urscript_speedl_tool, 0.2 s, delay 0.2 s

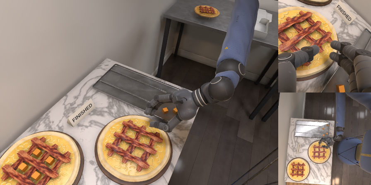R 91 602 450, -73 68 4, -20 -28 94, 24, tips 0 -24 176, 15 23 178, -15 23 178. Base. Camera 702, 5 72 69, 100 -6 0

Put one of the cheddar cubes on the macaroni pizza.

speedl(in_tool([-0.162, 0.109, -0.085, 0.41, 0.26, -0.45]), a=5)
rq_move(213)
set_thumb([0.000, 0.000, 0.000])
set_index([0.000, 0.000, 0.000])
set_middle([0.000, 0.000, 0.000])
set_base([0.000, 0.000, 0.00])
